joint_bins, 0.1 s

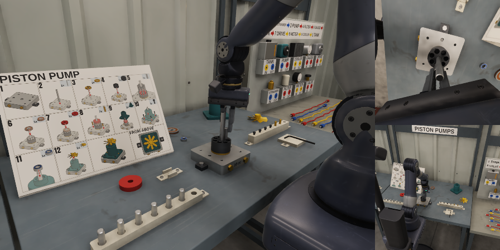R joints 3 23 108 0 49 57, 408 -16 100, 1 0 -100, 86 50 0, 10. Torso joints 524. Base. Camera -19 519 352, 70 -62 -34, -66 -75 1

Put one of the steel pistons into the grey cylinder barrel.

128 128 128 128 128 128 0 128 128 128 128
